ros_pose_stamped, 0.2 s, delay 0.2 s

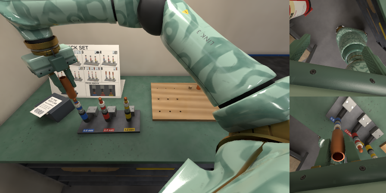R 563 -53 259, 0 1 -100, 25 -97 -1, 27. L 383 290 298, 0 0 -100, 0 -100 0, 110. Base. Head -40 44. Camera 156 -53 512, 55 -46 -69, -64 -77 0
right_pose: {position: {x: 0.5631, y: -0.0530, z: 0.2589}, orientation: {x: -0.992, y: -0.128, z: 0.000, w: 0.004}}
right_gripper: {position: 0.0266}
left_pose: {position: {x: 0.3831, y: 0.2904, z: 0.2984}, orientation: {x: 1.000, y: 0.001, z: 0.000, w: 0.001}}
left_gripper: {position: 0.1100}
base: {forward: 0.0000, left: 0.0000, turn_left: 0.000}
head: {pan: -0.698, tilt: 0.766}

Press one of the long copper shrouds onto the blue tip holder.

right_pose: {position: {x: 0.5632, y: -0.0522, z: 0.2541}, orientation: {x: -0.992, y: -0.128, z: 0.004, w: 0.001}}
right_gripper: {position: 0.0000}
left_pose: {position: {x: 0.3829, y: 0.2901, z: 0.2986}, orientation: {x: 1.000, y: 0.001, z: 0.000, w: 0.001}}
base: {forward: 0.0000, left: 0.0001, turn_left: 0.000}
